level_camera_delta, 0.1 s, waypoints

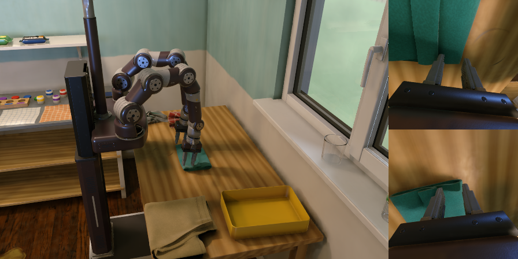R -20 1028 1490, -17 98 -10, -96 -19 -22, 37. L -68 1030 1707, -20 98 0, -95 -20 -23, 37. Base. Camera 1074, 1 49 87, 100 -1 0

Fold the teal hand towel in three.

R494466498503500495514 L496466500500500494513 B500500500
